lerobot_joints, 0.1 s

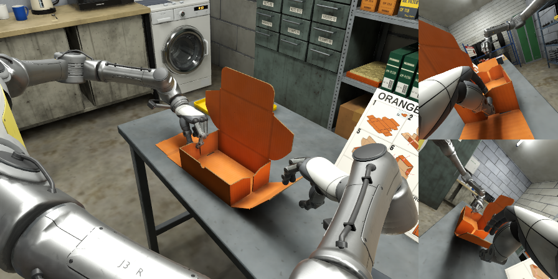R joints 48 73 -44 90 146 -61 -74, 616 -296 149, 7 49 -87, 12 86 50, 43, tips 14 21 134, 26 81 136, 7 81 135, -11 43 71. L joints 49 57 -55 101 127 -41 -47, 586 104 53, -14 -49 -86, -28 85 -44, 0, tips 19 -45 121, 19 -62 125, 7 -48 68, -11 -47 60. Torso joints 670. Base. Camera 155 -675 667, 44 71 -55, 84 -54 -3
{"right_j1.pos": 48.3, "right_j2.pos": 73.4, "right_j3.pos": -44.1, "right_j4.pos": 90.1, "right_j5.pos": 145.9, "right_j6.pos": -60.9, "right_j7.pos": -74.4, "right_grip.pos": 42, "right_thumb_x.pos": 13.8, "right_thumb_y.pos": 21.3, "right_thumb_z.pos": 133.8, "right_index_x.pos": 25.6, "right_index_y.pos": 80.8, "right_index_z.pos": 135.7, "right_middle_x.pos": 6.5, "right_middle_y.pos": 81.1, "right_middle_z.pos": 135.0, "right_ring_x.pos": -10.5, "right_ring_y.pos": 43.4, "right_ring_z.pos": 71.4, "left_j1.pos": 49.3, "left_j2.pos": 57.3, "left_j3.pos": -55.1, "left_j4.pos": 101.1, "left_j5.pos": 127.2, "left_j6.pos": -41.5, "left_j7.pos": -47.3, "left_grip.pos": 0, "left_thumb_x.pos": 18.9, "left_thumb_y.pos": -45.3, "left_thumb_z.pos": 121.4, "left_index_x.pos": 18.9, "left_index_y.pos": -61.5, "left_index_z.pos": 124.8, "left_middle_x.pos": 6.9, "left_middle_y.pos": -48.2, "left_middle_z.pos": 68.1, "left_ring_x.pos": -10.9, "left_ring_y.pos": -47.1, "left_ring_z.pos": 60.1, "t1.pos": 670.2, "forward.pos": 0.0, "left.pos": 0.0, "turn_left.pos": 0.0}

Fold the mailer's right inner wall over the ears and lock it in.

{"right_j1.pos": 41.1, "right_j2.pos": 66.6, "right_j3.pos": -35.8, "right_j4.pos": 83.3, "right_j5.pos": 145.4, "right_j6.pos": -66.0, "right_j7.pos": -79.2, "right_grip.pos": 42, "right_thumb_x.pos": 14.0, "right_thumb_y.pos": 21.3, "right_thumb_z.pos": 133.7, "right_index_x.pos": 25.5, "right_index_y.pos": 80.7, "right_index_z.pos": 135.7, "right_middle_x.pos": 7.0, "right_middle_y.pos": 81.1, "right_middle_z.pos": 135.1, "right_ring_x.pos": -10.5, "right_ring_y.pos": 42.8, "right_ring_z.pos": 71.4, "left_j1.pos": 48.8, "left_j2.pos": 56.8, "left_j3.pos": -55.1, "left_j4.pos": 100.6, "left_j5.pos": 127.4, "left_j6.pos": -41.5, "left_j7.pos": -47.8, "left_grip.pos": 0, "left_thumb_x.pos": 16.9, "left_thumb_y.pos": -61.3, "left_thumb_z.pos": 116.4, "left_index_x.pos": 24.7, "left_index_y.pos": -35.6, "left_index_z.pos": 104.8, "left_middle_x.pos": 6.9, "left_middle_y.pos": -47.7, "left_middle_z.pos": 68.6, "left_ring_x.pos": -10.8, "left_ring_y.pos": -46.5, "left_ring_z.pos": 60.4, "t1.pos": 670.5, "forward.pos": 0.0, "left.pos": 0.0, "turn_left.pos": 0.0}
